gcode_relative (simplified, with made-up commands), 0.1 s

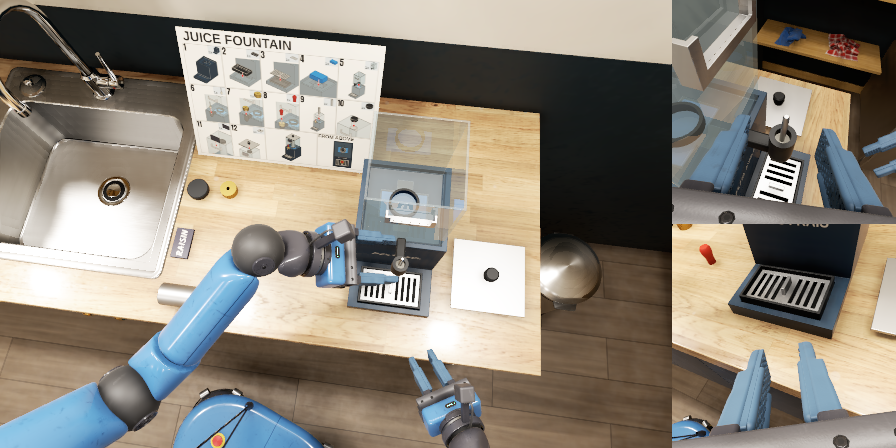R 550 -250 108, 53 62 -58, 76 -65 0, 26. L 655 -108 254, 46 -73 -50, -86 -50 -6, 56. Base. Camera 463 -135 992, 27 17 -95, 47 -88 -2

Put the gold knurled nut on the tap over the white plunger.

T2 G91 G1 X-6.6 Y15.8 Z-4.2 A3.8 B-5.5 C-1.6 S56.4
